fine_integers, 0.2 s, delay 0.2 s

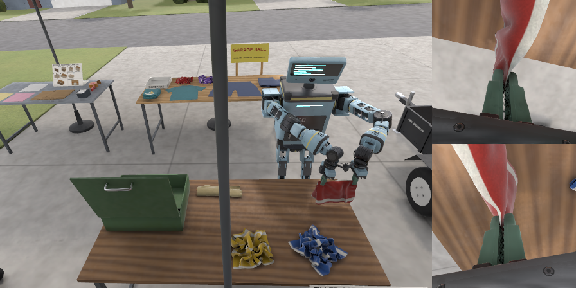R 566 2 196, 0 -14 -99, 100 -1 0, 3. L 566 181 198, -1 0 -100, -100 0 1, 4. Base. Camera 1730 -520 1265, -83 -6 -56, -4 100 -5
56610,214,19649,21649,21351,-1530,324,56572,18098,19846,22213,-22142,-43,414,0,0,0

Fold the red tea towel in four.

56641,152,19667,21642,21352,-1526,78,56537,18127,19832,22211,-22148,-46,221,1,-5,0
